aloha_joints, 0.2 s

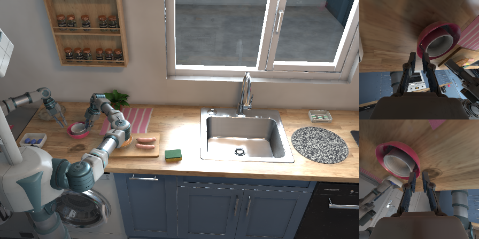R joints 86 15 -85 61 -73 78 -106, 583 7 95, -13 42 -90, -52 -80 -30, 16. L joints 94 33 -98 67 119 -78 59, 585 159 100, -13 -41 -90, 51 -81 29, 16. Torso joints 402. Base. Camera -744 -764 1287, 77 12 -62, 15 -99 0
[1.633, 0.583, -1.711, 1.173, 2.083, -1.365, 1.034, 0.16, 1.505, 0.263, -1.487, 1.067, -1.266, 1.365, -1.858, 0.16, 0.402, 0.000, 0.000, 0.000]

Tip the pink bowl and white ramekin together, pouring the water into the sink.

[1.624, 0.585, -1.709, 1.178, 2.082, -1.356, 1.032, 0.16, 1.500, 0.260, -1.488, 1.065, -1.269, 1.360, -1.859, 0.16, 0.402, 0.000, 0.000, 0.000]
